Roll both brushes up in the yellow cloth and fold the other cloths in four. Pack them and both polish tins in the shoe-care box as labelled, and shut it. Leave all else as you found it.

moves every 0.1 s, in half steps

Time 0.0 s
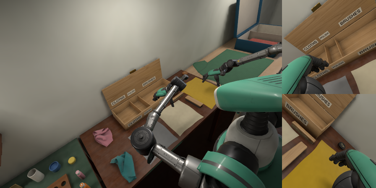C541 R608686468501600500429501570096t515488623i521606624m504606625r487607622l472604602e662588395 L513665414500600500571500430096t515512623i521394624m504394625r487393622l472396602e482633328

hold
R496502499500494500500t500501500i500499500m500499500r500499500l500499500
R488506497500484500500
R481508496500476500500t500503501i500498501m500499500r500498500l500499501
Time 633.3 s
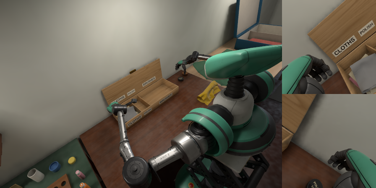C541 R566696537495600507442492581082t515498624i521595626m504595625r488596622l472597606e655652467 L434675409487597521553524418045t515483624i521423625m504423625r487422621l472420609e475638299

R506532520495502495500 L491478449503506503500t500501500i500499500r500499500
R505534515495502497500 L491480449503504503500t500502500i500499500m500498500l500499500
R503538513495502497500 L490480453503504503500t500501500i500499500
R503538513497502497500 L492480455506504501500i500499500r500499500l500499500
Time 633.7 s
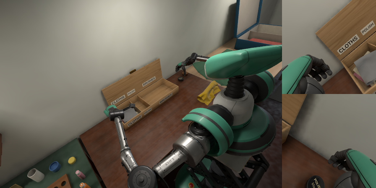C541 R567704540498600503443497582082t515498624i521595626m504595625r488596622l472597606e651654468 L432671399486596524549528417048t515485624i521422625m504421625r487421621l472419609e480636290

R502538511497502497500 L493482459504504501500i500499500
R502536509497502497500 L492484461504504501500t500501500i500499500r500499500l500499500
R503530507 L493486468503504503500
R501522504498500498500 L494488474
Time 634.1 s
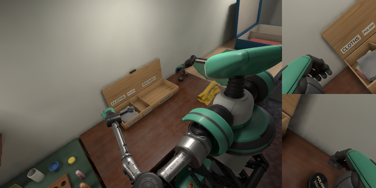C541 R568710542499600501444499583082t515498624i521595626m504595625r488596622l472597606e648656468 L431668393485595527547531417049t515485624i521421625m504421625r487421621l472419609e485634284

R501512504 L497492485
L499496494
L500500498
hold
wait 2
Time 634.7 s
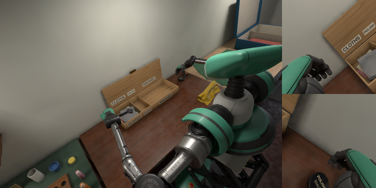C541 R568712542500600500444500583082t515498624i521595626m504595625r488596622l472597606e647657468 L430667391485595527547531417049t515486624i521421625m504421625r487421621l472418609e486634282

R500504498
R502512498t500501500r500499500
R502520498i500499500m500499500l500499500
R502522498
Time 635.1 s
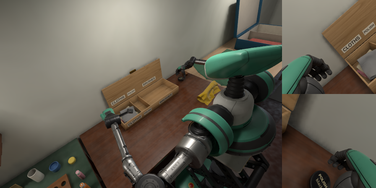C541 R568714542500600500444500583080t515499624i521595626m504595625r488595622l473596606e647658468 L430667391485595527547531417049t515486624i521421625m504421625r487421621l472418609e486634282

R501524496t500505500i500498500l500499501
R501524496t500501500m500498500r500498500
R500524498t500504500i500498500
R502522498t500499500m500498500l500498501e498500502
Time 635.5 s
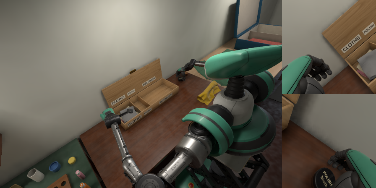C541 R568719541500600500444500583075t515502624i521593625m504593625r488594622l472595607e647659468 L430667391485595527547531417049t515486624i521421625m504421625r487421621l472418609e486634282

R502516498
R502510500
hold
hold
